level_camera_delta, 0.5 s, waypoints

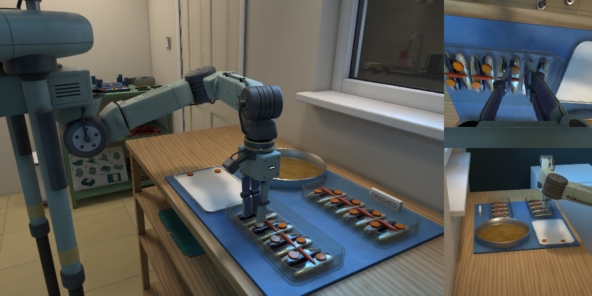R 79 386 658, 0 100 0, -54 0 84, 24. Base. Camera 451, 0 34 94, 100 0 0

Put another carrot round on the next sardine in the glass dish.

R449481678500505500503 B500500500
